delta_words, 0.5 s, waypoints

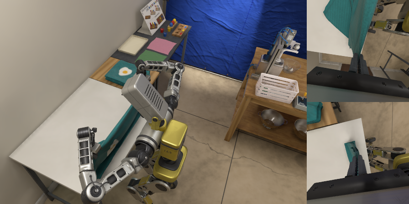R -29 1142 1202, 9 99 -4, 91 -10 -41, 4. L -282 1141 643, 10 99 -4, 91 -10 -41, 4. Base. Camera 1385, 3 73 68, 100 -4 0

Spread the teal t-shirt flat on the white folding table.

R right 11 up 22 near 5 tipaway 2 tipleft 4 open 1 L right 11 up 21 near 5 tipaway 2 tipleft 4 close 4 B500500500
